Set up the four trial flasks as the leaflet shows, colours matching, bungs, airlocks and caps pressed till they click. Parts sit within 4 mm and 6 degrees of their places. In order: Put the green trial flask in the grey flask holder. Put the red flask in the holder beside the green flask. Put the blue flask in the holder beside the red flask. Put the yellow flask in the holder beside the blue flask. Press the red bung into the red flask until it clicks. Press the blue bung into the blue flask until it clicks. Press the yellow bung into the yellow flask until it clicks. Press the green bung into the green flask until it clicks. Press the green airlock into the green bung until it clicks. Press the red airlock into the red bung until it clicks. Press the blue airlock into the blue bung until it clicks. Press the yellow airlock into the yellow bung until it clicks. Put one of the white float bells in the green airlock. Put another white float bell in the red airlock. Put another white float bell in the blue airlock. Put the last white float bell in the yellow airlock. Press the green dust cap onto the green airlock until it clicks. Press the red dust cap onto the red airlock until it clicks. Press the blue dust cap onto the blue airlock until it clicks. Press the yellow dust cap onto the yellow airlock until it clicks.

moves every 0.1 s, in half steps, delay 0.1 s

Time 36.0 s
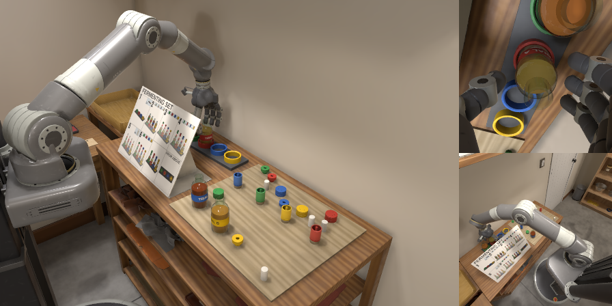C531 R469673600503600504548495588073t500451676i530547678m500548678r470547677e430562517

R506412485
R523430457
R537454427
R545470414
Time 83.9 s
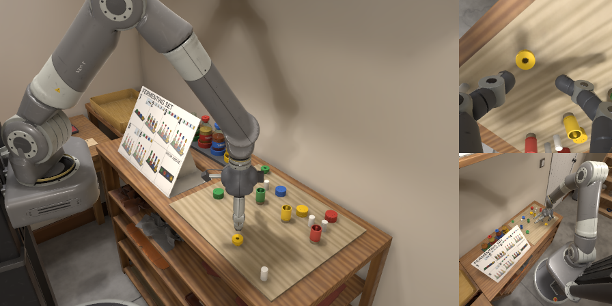C531 R502677455500600504501496600050t500462676i530624657m500535678r470625657e443529440

R500510488
hold
hold
hold
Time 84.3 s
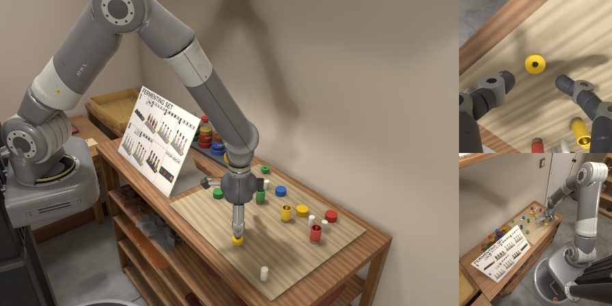C531 R502679452500600503502497600050t500462676i530624657m500535678r470625657e445531438

R500522502
R500544502
R502552502
R500546502
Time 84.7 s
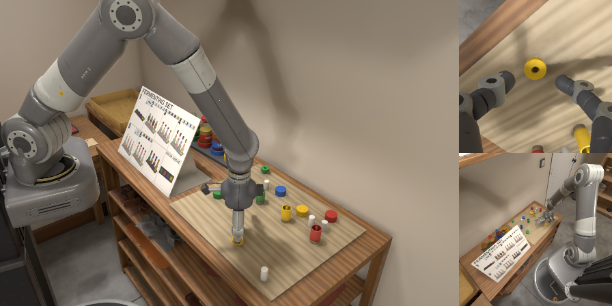C531 R502686453499600503502497600050t500462676i530624657m500535678r470625657e448533438

R498536500
R500528500500500498500t500504500m500496500
R500518500t500512500m500488500
R500510500t500512500
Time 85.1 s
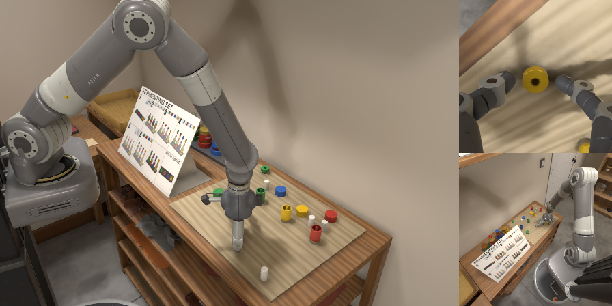C531 R502693453500600503502497600047t500464676i530624657m500534678r470625657e453539439

R500504500t500512500m500489500
Rt500509497i500498502m500488496r500498501
Rt500519493i500493506m500471488r500495504
Rt500528487m500457477r500493506
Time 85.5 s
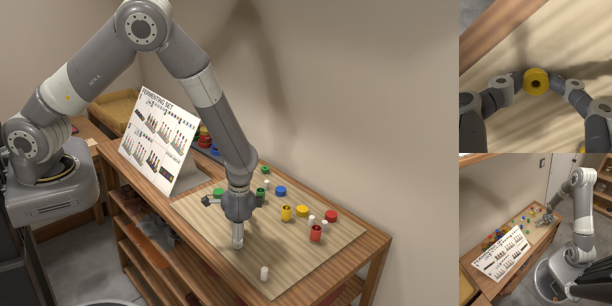C531 R502694453500600503502497600027t500474676i530624658m500524678r470623658e454540439

Rt500527488i500492506m500460479r500492506
Rt500527488i500492506m500460479r500492506
R500496500t500526489i500492506m500460480r500492506
R499474504i500492505r500492505
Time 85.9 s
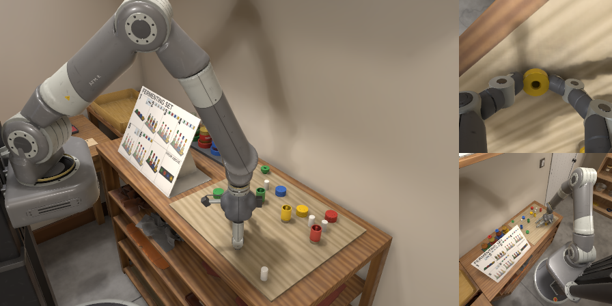C531 R502694453500600503502497600024t500475675i530614666m500523677r470614665e454540439

R500448512i500492505r500492505
R503434537i500492505r500492505
R502434565i500492505m500461480r500492505
R505446588t500525489i500493504r500492505
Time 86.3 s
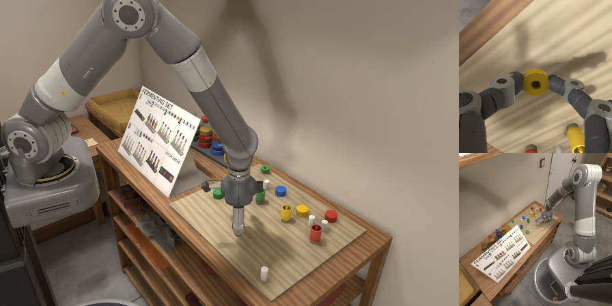C531 R502683459501600504502496600024t500475675i530604672m500523677r470605671e448534440

R505458598
R505466602500498502500
R505470602
R507472602500498500500i500498501m500460480
